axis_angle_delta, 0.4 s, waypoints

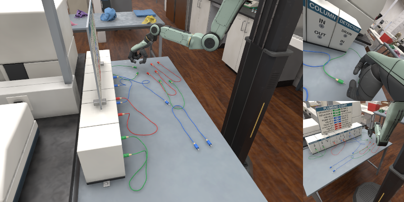R 546 -323 71, 1 5 -100, 88 -47 -1, 9, tips 22 37 129, 24 76 130, 8 53 89, -13 48 79. Base. Camera 685 953 680, -15 -80 -58, -98 18 0

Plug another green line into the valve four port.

position: -0.5 -1.7 -3.2; rotation: -0.70 0.18 0.70 3.8; gripper: 0.9; thumb: 0.0 0.0 0.0; index: 0.0 0.0 0.0; middle: 0.0 0.0 0.0; ring: 0.0 0.1 0.0
